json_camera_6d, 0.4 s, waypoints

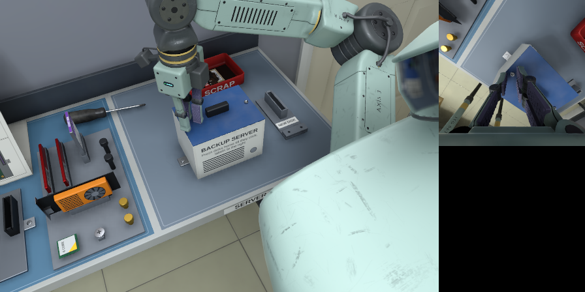R -62 -55 673, 4 64 77, 40 -71 57, 18. Camera 611, -4 -64 -77
{"arm": {"position": [-0.062, -0.055, 0.673], "rotation": [-0.915, -0.284, 0.288, 0.402, -0.713, 0.575], "gripper": 0.018}}

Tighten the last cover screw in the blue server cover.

{"arm": {"position": [-0.060, -0.057, 0.677], "rotation": [-0.998, 0.059, 0.005, -0.042, -0.764, 0.644], "gripper": 0.018}}
